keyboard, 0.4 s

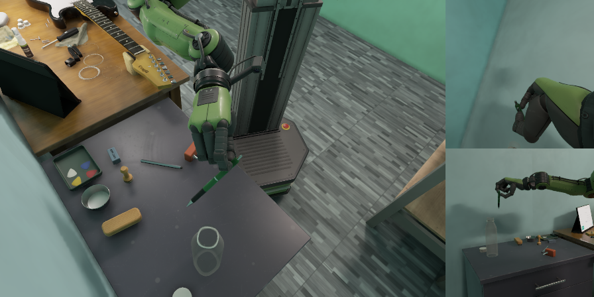R 32 379 225, 23 69 -68, -25 -64 -73, 1, tips 18 36 106, 18 59 108, 6 44 67, -10 41 60. Camera 710, 5 82 58, 100 -6 0

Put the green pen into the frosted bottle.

> a16 r14 s30 i2 e14 l17 x1
